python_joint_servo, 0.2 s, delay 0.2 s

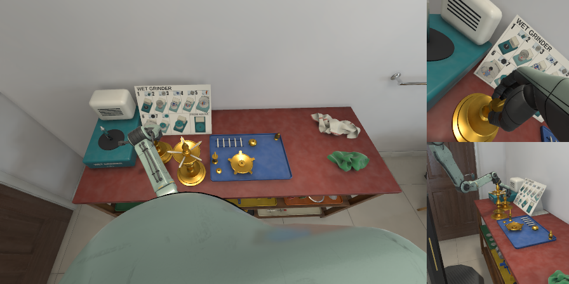R joints -8 19 82 -18 -69 31, 709 50 117, 0 1 -100, 93 -36 0, 26, tips 20 31 148, 30 76 149, 8 77 150, -14 50 70. Torso joints 752. Base. Head -23 57. Camera 95 -27 939, 50 -22 -84, -40 -92 0
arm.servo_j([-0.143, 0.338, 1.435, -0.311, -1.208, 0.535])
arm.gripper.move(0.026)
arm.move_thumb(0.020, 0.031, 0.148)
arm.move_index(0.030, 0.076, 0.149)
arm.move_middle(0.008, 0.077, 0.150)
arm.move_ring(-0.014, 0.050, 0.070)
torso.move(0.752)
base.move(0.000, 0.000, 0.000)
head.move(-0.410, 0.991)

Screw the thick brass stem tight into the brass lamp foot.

arm.servo_j([-0.240, 0.446, 1.267, -0.586, -1.436, 1.144])
arm.gripper.move(0.011)
arm.move_thumb(0.020, 0.043, 0.145)
arm.move_index(0.029, 0.070, 0.148)
arm.move_middle(0.008, 0.069, 0.147)
arm.move_ring(-0.014, 0.051, 0.067)
